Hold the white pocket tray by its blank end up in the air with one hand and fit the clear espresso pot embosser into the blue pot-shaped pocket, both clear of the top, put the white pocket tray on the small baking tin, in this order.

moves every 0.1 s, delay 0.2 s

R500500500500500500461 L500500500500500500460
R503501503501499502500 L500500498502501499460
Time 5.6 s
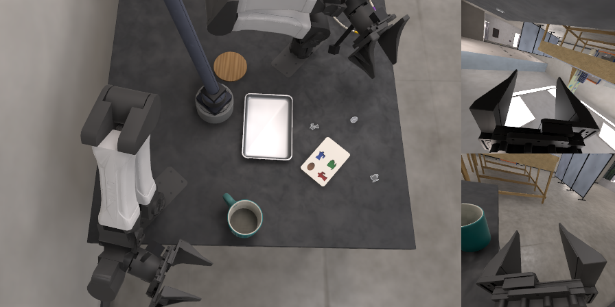C572 R483704251588525460478446419075 L593705374558521421578515561075

R507501508503499504500 L501501494506503497460
R513499514502497508500 L500501487510507495482
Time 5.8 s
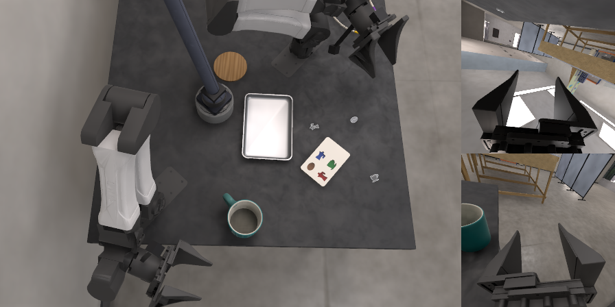C572 R483704251588524460478446419061 L593705374558520421578515561059

R518496518499495512500 L499502481514512494500
R521494521497495515500 L498501476516515492500
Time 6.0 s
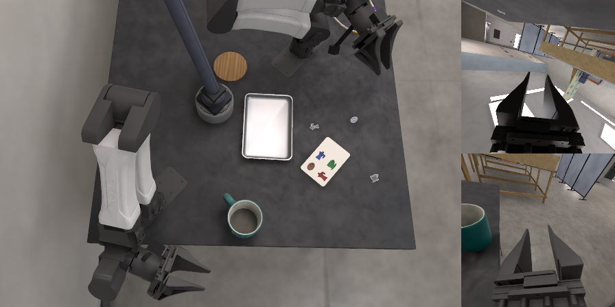C572 R484704252588525461479446419036 L593706372556521420579514559030

R522493522495496518500 L497501473517517491500
R522493523493497519500 L496502470517519490500
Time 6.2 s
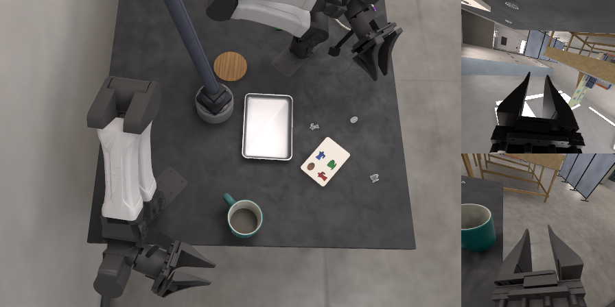C572 R488703255589528464486442420036 L591707368549525417584511553029

R521493522492498519500 L496502468517520490500
R519493520493500518500 L496501467516521489500
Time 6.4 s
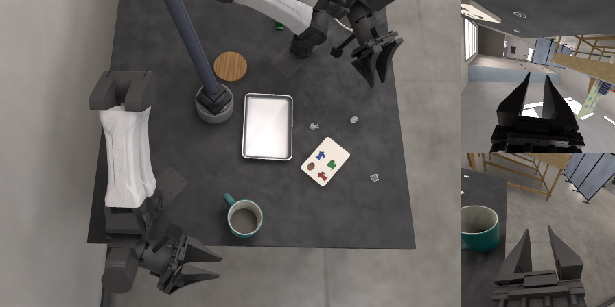C572 R492701259588532466495435424036 L589708363540531414590507544029

R518491519491501517500 L494501466515521489500
R519487518489502516500 L493501466514522489500
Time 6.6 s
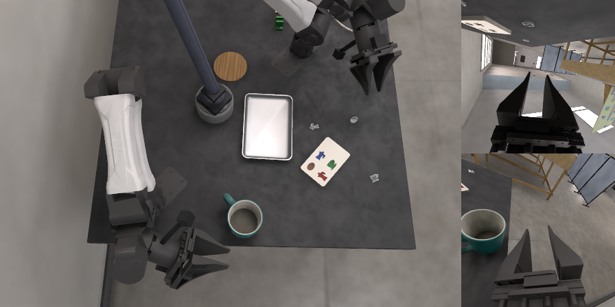C572 R496699264588536468503430429036 L586710358530537412594503533029

R521483517487502513500 L491502466515522490500
R523479514485503510500 L490503467515522491500
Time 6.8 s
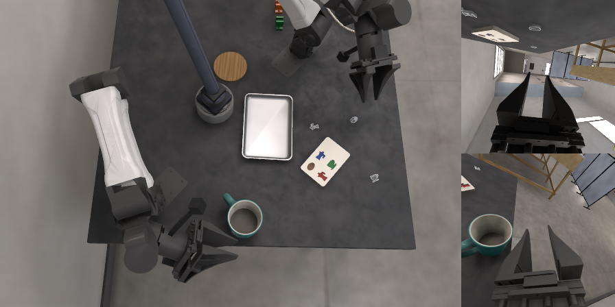C572 R500697269586540470511426434036 L584711353520543412598499521029

R526476510483504505500 L488506471516522493500
R527479510481504501500 L486509474517522495500
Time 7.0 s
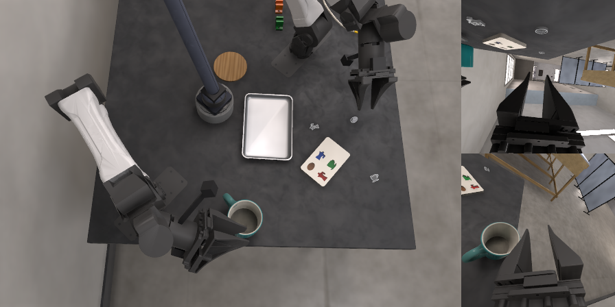C572 R504694275586543472519423440036 L581712348510549413600496509029

R529483511480504498500 L483514477518522496500
R530484515478503495500 L482514478519523496500
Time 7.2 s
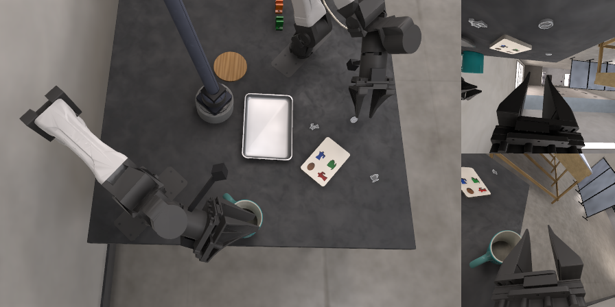C572 R508691280586544473524419446036 L579713342501554416600493497029

R531480520477502491500 L482513478519524496500
R533477524477501488500 L483512477519525496500
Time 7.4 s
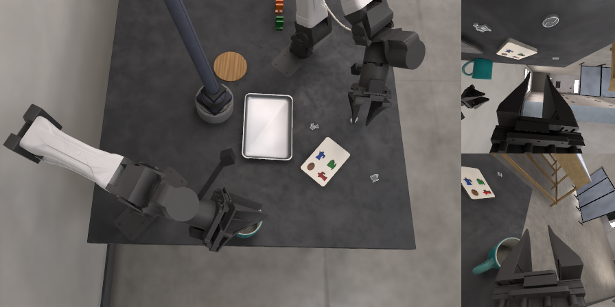C572 R513690284587542473527415454036 L576715338493561421599493485029

R534476526477500485500 L485512477518525496500
R535476528479501484500 L484512477518525496500
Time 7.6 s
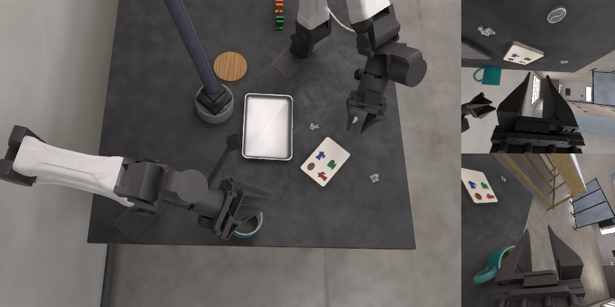C572 R518688290589537473526411463036 L573716334484567428596494473029

R536474532481500481500 L483513478519526496500
R538467537483500479500 L483514476518526496500
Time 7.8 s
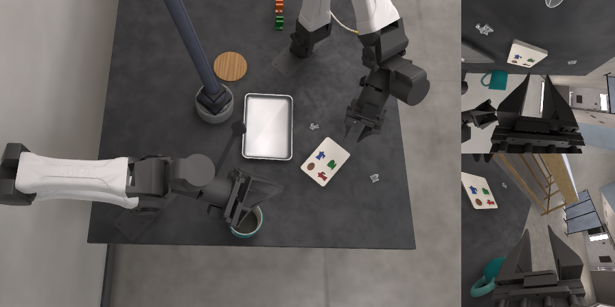C572 R522686296592529473522406472036 L571718329477572435592495462029

R539458540486500476500 L484514473516525496500
R537461542488500477500 L488516473512521496500
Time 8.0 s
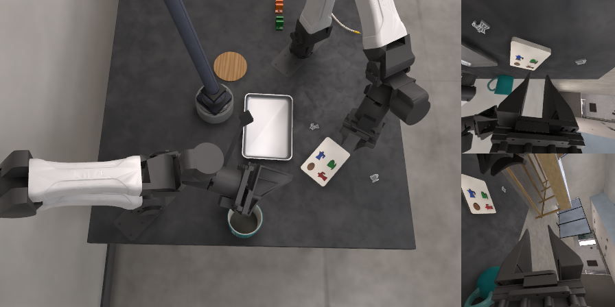C572 R528684303594522474518403481036 L568719325471577444587497451029

R532467541491499480500 L494518475507516495500
R526475533493500484500 L497521485
